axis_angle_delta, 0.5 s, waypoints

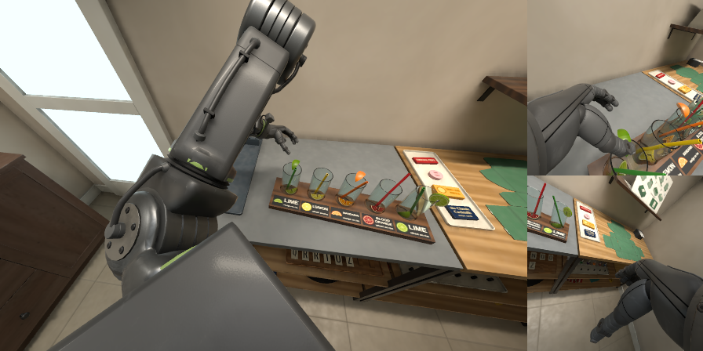R 387 -390 1210, 0 0 -100, 100 0 0, 81, tips 13 -10 103, 18 89 104, 3 90 105, -11 90 102, -24 88 86. L 509 384 1079, 26 -71 -66, -91 -41 8, 62, tips 12 -2 105, 20 -77 106, 5 -77 105, -9 -34 55, -18 -32 50. Base. Head 50 48. Camera 103 60 1486, 43 51 -74, 76 -64 0

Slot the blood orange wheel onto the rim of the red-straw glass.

right position: 0.0 0.0 0.0
left position: -7.9 14.8 -10.5; rotation: 0.09 0.33 0.94 34.4; gripper: 6.2; thumb: 0.0 0.0 0.0; index: 0.0 0.0 0.0; middle: 0.0 0.0 0.0; ring: 0.0 0.0 0.0; little: 0.0 0.0 0.0
base: 0.0 0.0 0.0
